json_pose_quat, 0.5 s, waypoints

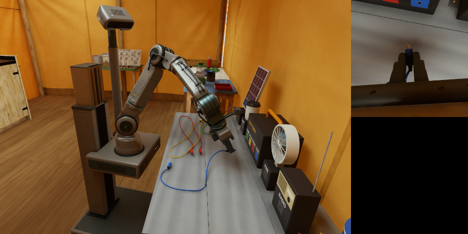R 585 -136 67, 44 21 -87, 42 -91 0, 12. Base. Camera 549 -934 511, -22 90 -37, 97 25 2
{"arm": {"position": [0.585, -0.136, 0.067], "rotation": [0.056, -0.945, -0.207, -0.248], "gripper": 0.012}, "base": [0.000, 0.000, 0.000]}

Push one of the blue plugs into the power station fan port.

{"arm": {"position": [0.640, -0.118, 0.050], "rotation": [0.020, -0.963, -0.074, -0.257], "gripper": 0.000}}
